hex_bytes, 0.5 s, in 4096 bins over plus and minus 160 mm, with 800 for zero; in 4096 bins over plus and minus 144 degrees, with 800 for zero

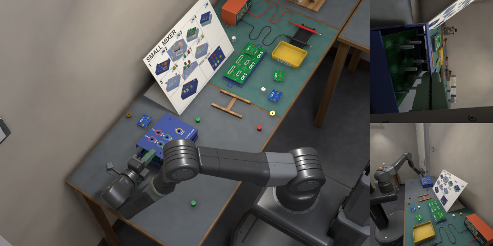R -211 1549 848, 54 19 82, 11 -98 16, 1. Base. Camera 1652, -5 85 53, 100 6 0

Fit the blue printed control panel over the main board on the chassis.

7FF7838167FF8077FEFF6800800800
